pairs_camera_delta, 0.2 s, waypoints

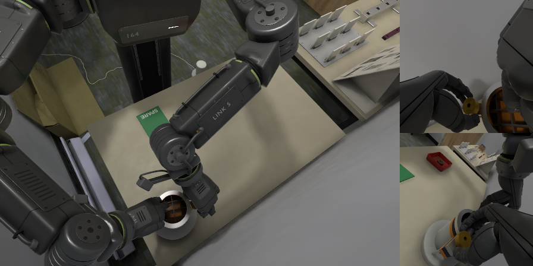R -118 187 513, -10 42 90, 85 -43 29, 26, tips 12 20 104, 20 59 105, 5 58 105, -8 33 55, -18 32 50. L -9 169 534, -10 42 90, -71 -66 23, 25, tips 13 -20 104, 20 -58 106, 5 -58 105, -8 -34 55, -18 -32 50. Base. Camera 722, 10 -42 -90

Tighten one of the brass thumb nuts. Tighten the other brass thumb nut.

R: position x=+0 y=+0 z=+0 rotation rx=-0.3 ry=+1.4 rz=+3.2 grip=-8 thumb thumb_x=+0 thumb_y=+5 thumb_z=+0 index index_x=+0 index_y=-4 index_z=+0 middle middle_x=+0 middle_y=-2 middle_z=+0 ring ring_x=+0 ring_y=+0 ring_z=-1 little little_x=+0 little_y=+1 little_z=-1 | L: position x=+0 y=+0 z=+0 rotation rx=-0.3 ry=+1.5 rz=+3.2 grip=-20 thumb thumb_x=+1 thumb_y=-9 thumb_z=-2 index index_x=+0 index_y=+6 index_z=-1 middle middle_x=+0 middle_y=+5 middle_z=-1 ring ring_x=+0 ring_y=+0 ring_z=-1 little little_x=+0 little_y=-1 little_z=-1 | base forward=+0 left=+0 turn_left=+0.0
